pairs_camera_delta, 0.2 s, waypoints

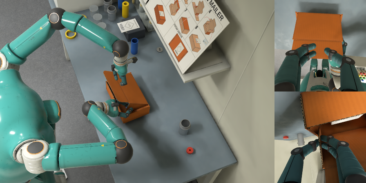R -35 80 1778, 76 1 65, -30 -88 36, 0, tips 0 -7 144, 12 7 146, -12 8 146. L -80 -55 1703, -4 53 85, 42 78 -47, 21, tips 0 20 145, 12 -19 146, -12 -18 147. Base. Camera 1662, 4 -53 -85

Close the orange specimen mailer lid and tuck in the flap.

R: position x=+1 y=+0 z=+1 rotation rx=+0.0 ry=+0.0 rz=+0.1 thumb thumb_x=+0 thumb_y=+10 thumb_z=-4 index index_x=+0 index_y=-5 index_z=-2 middle middle_x=+0 middle_y=-8 middle_z=-3 | L: position x=-1 y=+5 z=+8 grip=-1 thumb thumb_x=+0 thumb_y=-1 thumb_z=+0 index index_x=+0 index_y=+0 index_z=+0 middle middle_x=+0 middle_y=+0 middle_z=-1 | base forward=+0 left=+0 turn_left=+0.0
